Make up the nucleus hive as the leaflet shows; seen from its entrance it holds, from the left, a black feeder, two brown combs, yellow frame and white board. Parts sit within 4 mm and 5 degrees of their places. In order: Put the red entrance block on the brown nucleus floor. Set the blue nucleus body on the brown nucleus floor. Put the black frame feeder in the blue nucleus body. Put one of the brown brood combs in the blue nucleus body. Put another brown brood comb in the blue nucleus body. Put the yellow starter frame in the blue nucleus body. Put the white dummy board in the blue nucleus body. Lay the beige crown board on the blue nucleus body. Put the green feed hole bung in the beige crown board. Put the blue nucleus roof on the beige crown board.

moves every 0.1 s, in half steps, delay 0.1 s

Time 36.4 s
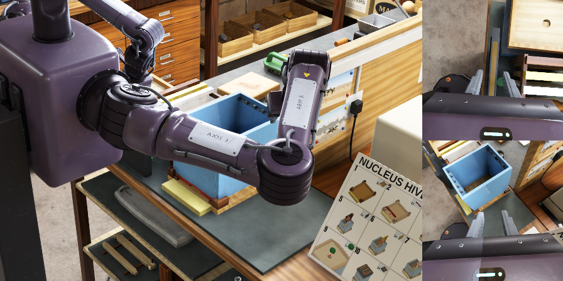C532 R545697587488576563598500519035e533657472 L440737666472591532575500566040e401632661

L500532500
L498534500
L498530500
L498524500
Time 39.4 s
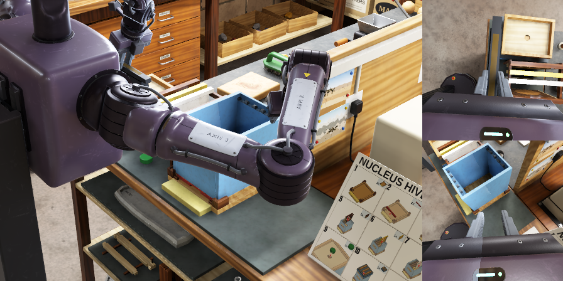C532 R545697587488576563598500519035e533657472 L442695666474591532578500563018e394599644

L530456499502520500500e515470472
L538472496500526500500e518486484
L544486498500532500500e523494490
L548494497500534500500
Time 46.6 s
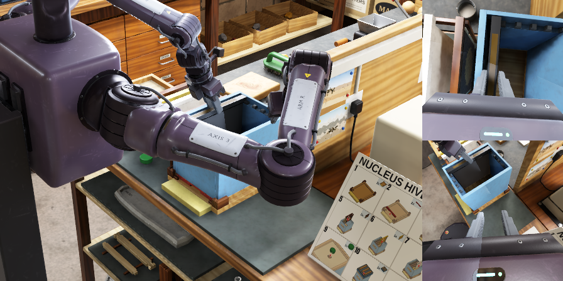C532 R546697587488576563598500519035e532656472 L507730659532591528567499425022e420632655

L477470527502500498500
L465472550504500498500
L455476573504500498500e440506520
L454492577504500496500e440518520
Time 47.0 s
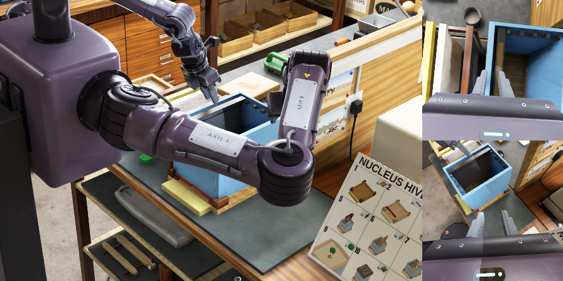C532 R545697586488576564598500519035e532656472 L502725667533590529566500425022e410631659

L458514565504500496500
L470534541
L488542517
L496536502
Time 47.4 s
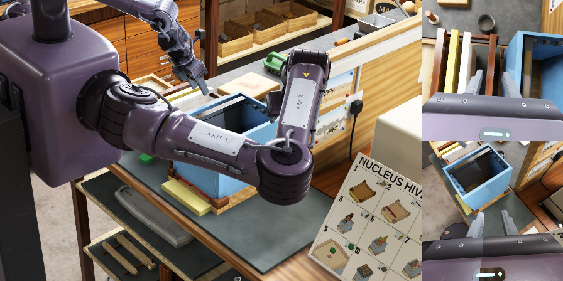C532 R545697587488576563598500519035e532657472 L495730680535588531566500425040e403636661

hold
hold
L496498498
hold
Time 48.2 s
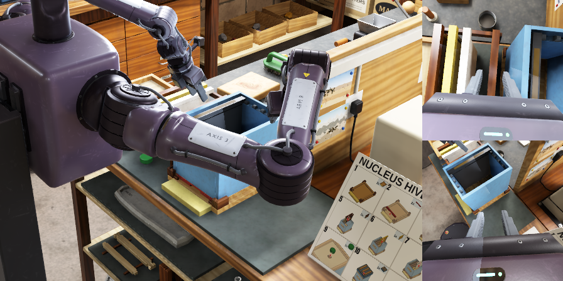C532 R545697587488576563598500519035e532657472 L495733680535588531566500425040e403637661

hold
L498506498
L500516498
L500528498
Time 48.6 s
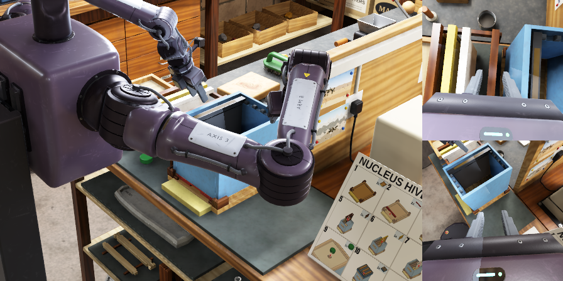C532 R545697587488576563598500519035e532657472 L495735679535588531566500425040e404638661

L500534498
L500534498e510536503
L498528498
L496520500
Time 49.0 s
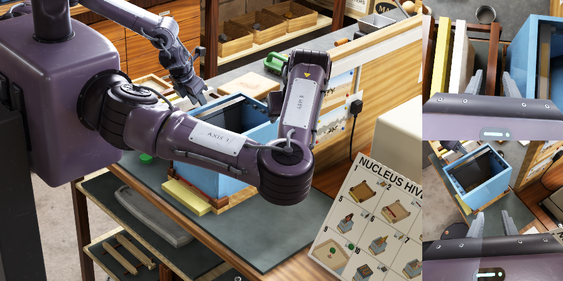C532 R545697587488576563598500519035e532656472 L496742679535588531566500425040e405643662

L498510500
L496504498
hold
hold
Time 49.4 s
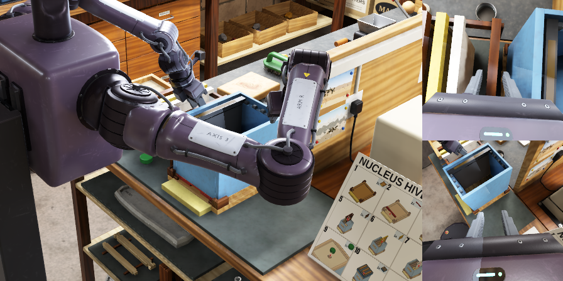C532 R545697587488576563598500519035e532656472 L496744679535588531566500425040e405644662

L498498498502500500460
hold
hold
hold
hold
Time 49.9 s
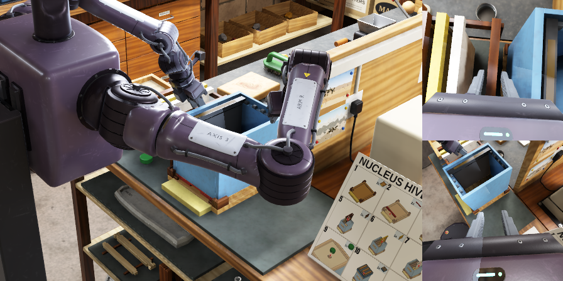C532 R545697587488576563598500519035e532656472 L496744679535588532566501425020e406644662

hold
L498496498
L498484498
L498464500
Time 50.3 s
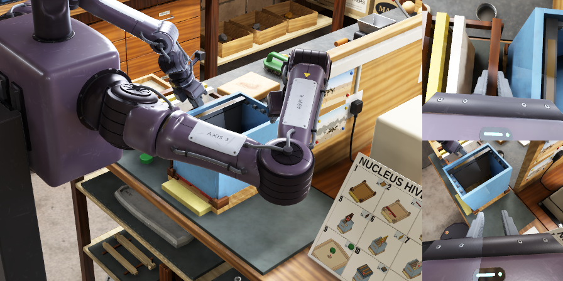C532 R545697587488576563598500519035e532656472 L496742679535588532566501425018e405644662

L498436500
L498410498
L498394498
L496388498e487454493
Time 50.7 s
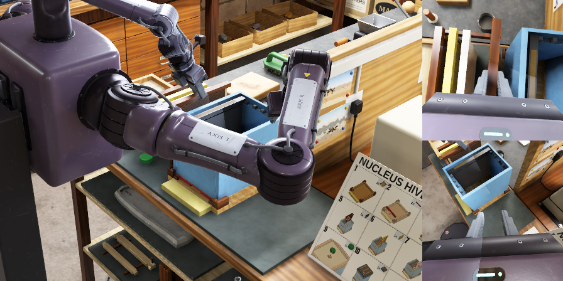C532 R545697587488576563598500519035e532656472 L496725679535588532566500425018e401636662

L498386500e489452491
L500388498e493458491
L502392496e499458488
L505400489e505462487
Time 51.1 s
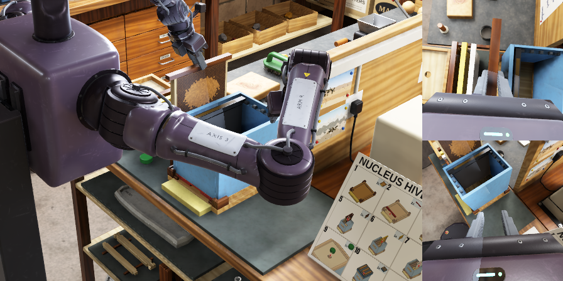C532 R545697587488576563598500519035e532656472 L496699679535588532566500425018e398626659

L512418477e517466486
L520436462e529470485
L533460446e543476484
L543480431e556484482
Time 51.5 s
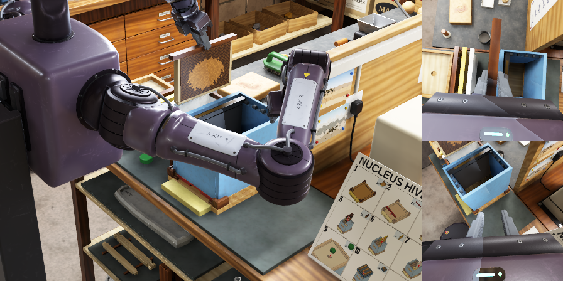C532 R545697587488576563598500519035e532656472 L500687671535588532566500425018e403620656

L548498423e566488479
L548508421
L536508438
L520506460
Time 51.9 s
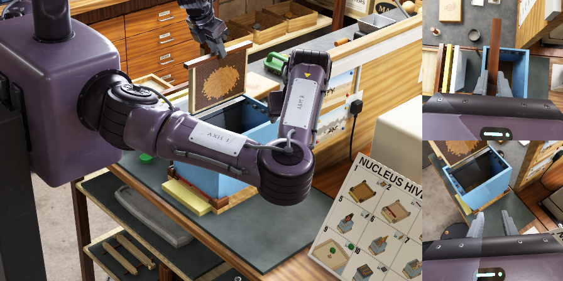C532 R546697587488576563598500519035e532656472 L511689656535588532566501425018e415618652

L506502481498500498500
hold
hold
hold
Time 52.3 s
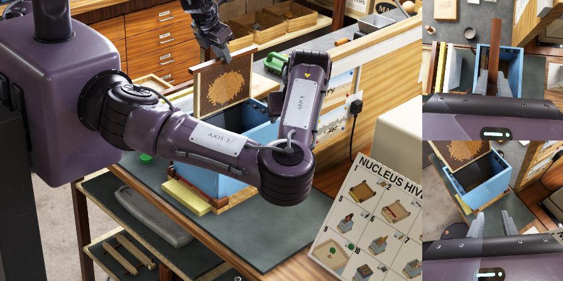C532 R545697587488576563598500519035e532656472 L512689653535588531566500425018e417618651

L496510500
L496524500
L496542500502500500500
L494558501
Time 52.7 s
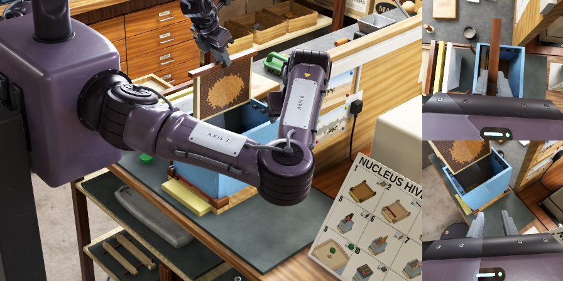C532 R546697587488576563598500519035e532656472 L512695654535588532567500425018e418620652

L494568501
L494574501
L496576500e517532504
L496574498e516532502
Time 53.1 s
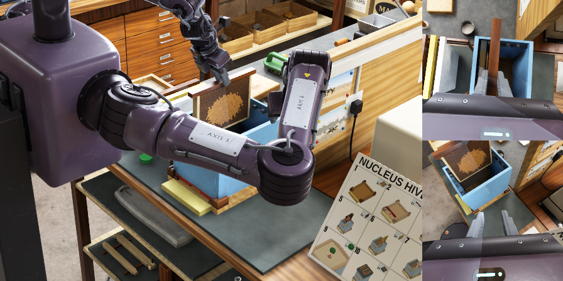C532 R545697587488576563598500519035e532656472 L512713654535588532566500425018e420628654

L496568498e516534502
L496562498e512534503
L496544498e510524501
L496526498e510516499
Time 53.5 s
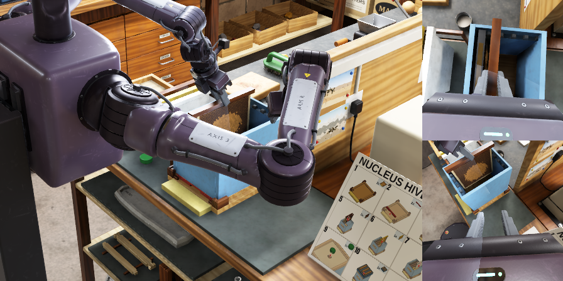C532 R546697587488576563598500519035e532656472 L512725654535588532566500425018e423634655

L496510500e504508500
Le502506500
hold
hold
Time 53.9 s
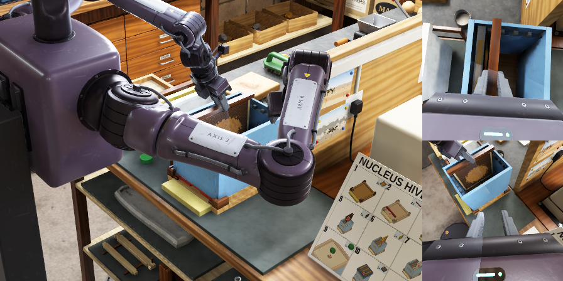C532 R545697587488576563598500519035e532657472 L512727654535588532566500425018e423635655

L498498498
L498502498
L498508498
L496512498498500498500
L496514498
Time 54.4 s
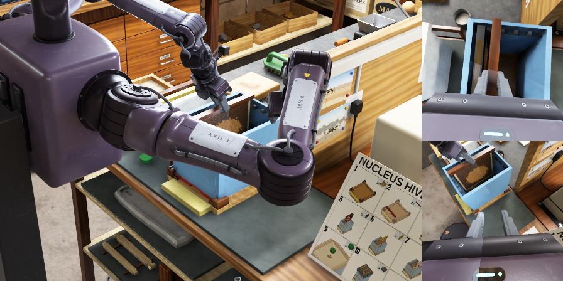C532 R545697587488576563598500519035e532657472 L512728653535588532566500425018e423636655

L496516500
L496518500
L496516500
L496510500
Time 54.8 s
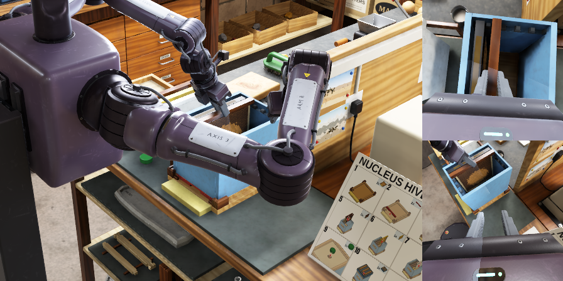C532 R545697587488576563598500519035e532657472 L512733653536588531566499425018e424639655

L496506500
hold
hold
L498498498500500500510
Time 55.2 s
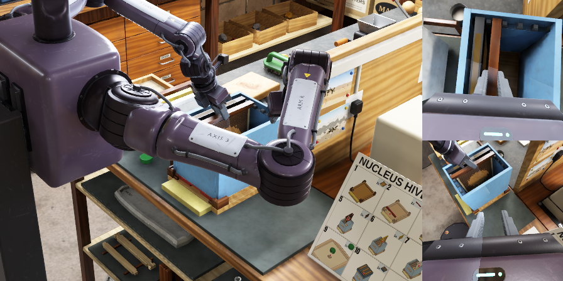C532 R545697587488576563598500519035e532657472 L512734654536588531566499425018e424639655

L498498498500500500506
hold
L496498500
hold
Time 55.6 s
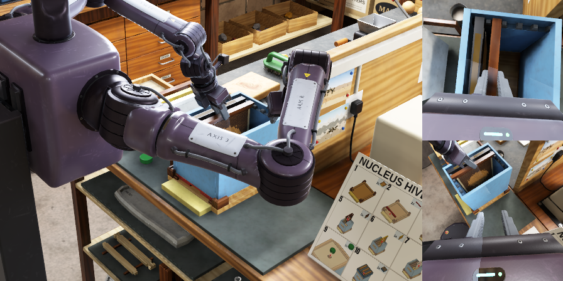C532 R545697587488576563598500519035e532657472 L512734654536588531566499425024e424639655

hold
hold
L496490500
L494478501
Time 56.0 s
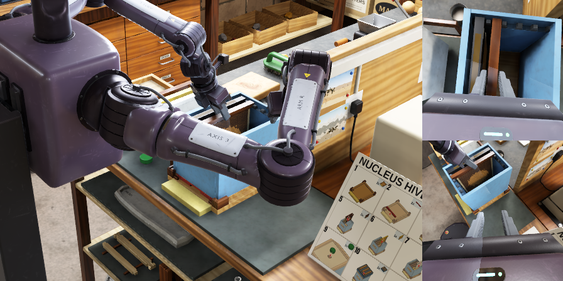C532 R545697587488576563598500519035e532657472 L512733654536588531566499425024e424639655

L489462509e490478501
L480450522
L464450540502500500500
L450458559502500498500
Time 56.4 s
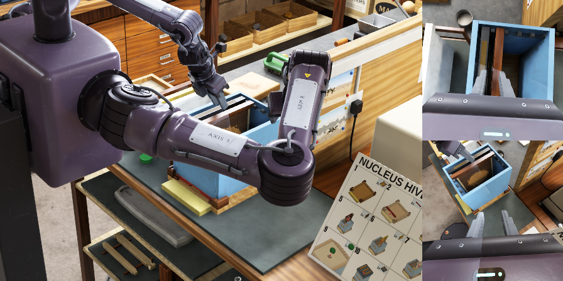C532 R546697587488576563598500519035e532657472 L508724658536588532566500425024e417633657

L443474570
L441490572
L439506575502500500500e439502512
L439518577
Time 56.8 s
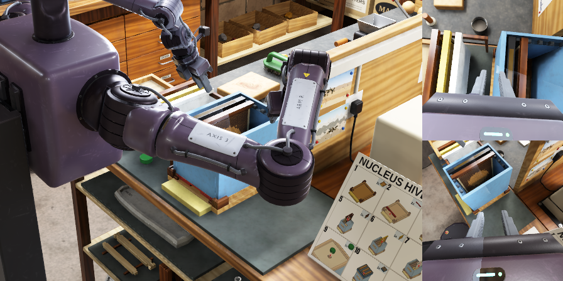C532 R545697587488576563598500519035e532656472 L494722677537587532566500425024e401633661

L439524575502500498500
L437526575
L437526577502500498500e444536506
L437524577502500498500
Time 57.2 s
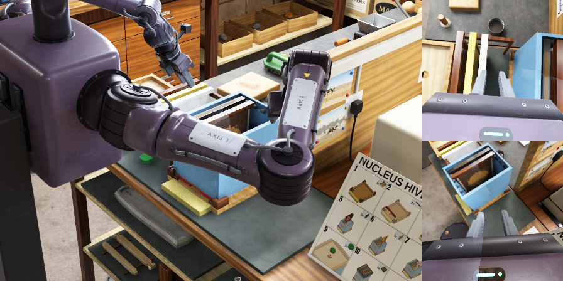C532 R545697587488576563598500519035e532656472 L483727691538587533566500425024e387638662

L439524573502500498500
L446520566
L460516546502500500500e478522498
L477508528
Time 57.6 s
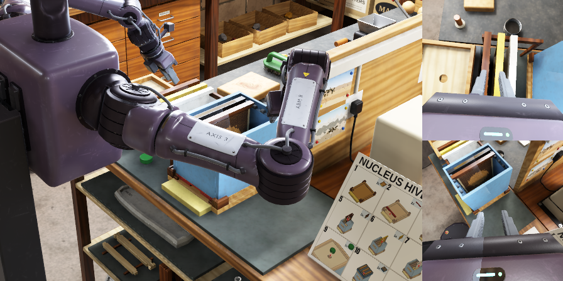C532 R545697587488576563598500519035e532656472 L472732706539586534566500425024e378643662

L487502511
hold
hold
hold
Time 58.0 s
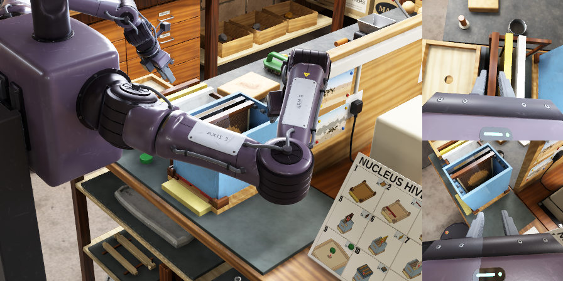C532 R545697587488576563598500519035e532656472 L471732707539586534566500425024e377644662

hold
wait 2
L500498496
hold
hold
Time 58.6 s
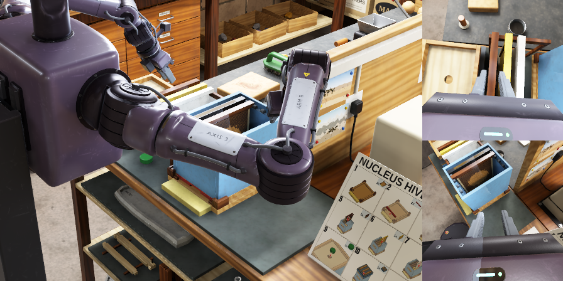C532 R545697587488576563598500519035e532656472 L471732707539586534566500425024e377644662

hold
L498508498
L498518498
L500528498
L502534500500498498500
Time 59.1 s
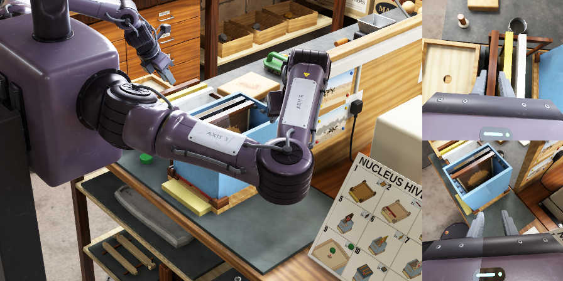C532 R545697587488576563598500519035e532656472 L471736707539586534566500425024e378645662

L498534498
L498528498
L498520498
L498512498
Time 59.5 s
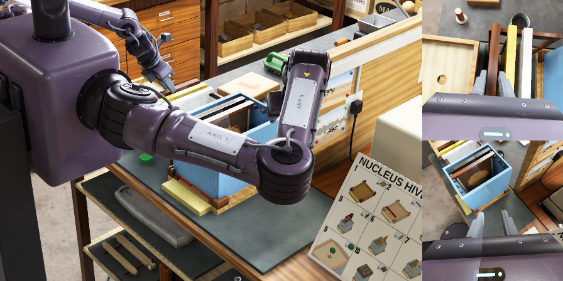C532 R545697587488576563598500519035e532656472 L471743707539586534567500425024e380648662

hold
hold
L498498496500500500476
hold
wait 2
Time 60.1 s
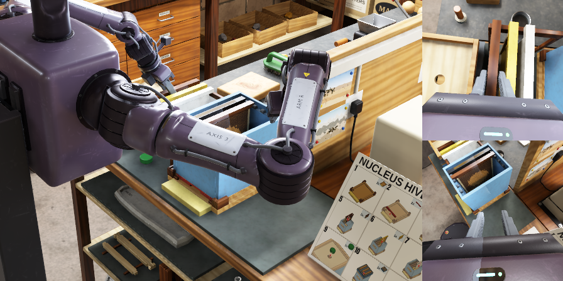C532 R545697587488576563598500519035e532656472 L471744707539586534567500425024e380648662

hold
hold
L500496498
L500484498
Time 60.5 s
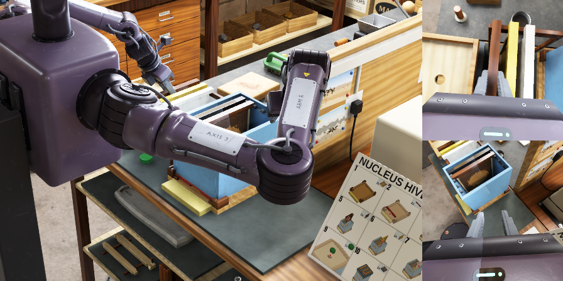C532 R545697587488576563598500519035e532656472 L471744707539586534567500425018e380648662

L498466498
L498440498
L498418496
L500402498
